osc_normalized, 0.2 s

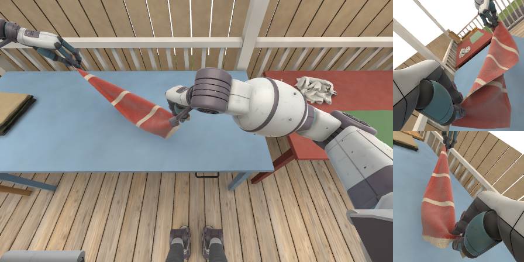R 477 64 1061, 7 5 -100, 81 57 9, 0, tips 19 45 153, 30 64 155, 5 64 155. L 740 543 1102, 21 -27 -94, -10 95 -30, 0, tips 21 -47 153, 30 -62 155, 6 -61 154. Base. Head 0 58. Camera 135 0 1503, 53 0 -85, 0 -100 0

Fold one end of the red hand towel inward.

[0.000, 0.000, 0.000, 0.000, 0.000, 0.000, 1.00, 0.000, 0.000, 0.000, 0.000, 0.000, 0.000, 0.000, 0.000, 0.000, 0.000, 0.000, 0.000, 0.000, 0.000, 0.000, 1.00, 0.000, 0.000, 0.000, 0.000, 0.000, 0.000, 0.000, 0.000, 0.000, 0.000, 0.000, 0.000, 0.000, 0.000]
